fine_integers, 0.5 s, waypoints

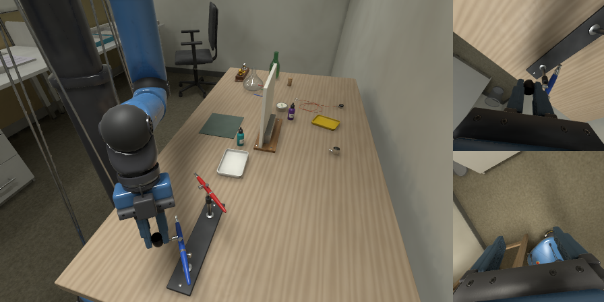R 552 -382 982, 12 0 -99, -66 -74 -8, 94. L 434 194 932, 26 1 -96, -7 100 -1, 21. Base. Camera 724 269 1353, -76 18 -62, 24 97 -2
55208,-38153,98155,-28829,11088,-1727,9400,43413,19417,93178,-1034,28741,36,2064,0,0,0

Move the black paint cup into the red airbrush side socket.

55206,-38170,98145,-28825,11088,-1728,9400,43478,18410,93200,-1034,28740,30,0,-2,-32,-2
